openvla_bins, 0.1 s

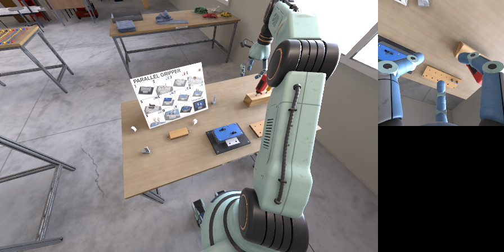R 328 -288 681, -2 55 83, 96 -24 18, 68, tips 0 -42 147, 36 21 146, -36 21 147. Base. Camera 658, 0 -58 -81

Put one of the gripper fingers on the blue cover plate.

125 127 128 128 125 126 116 128 131 128 127 127 128 130 126 128 128 128 128
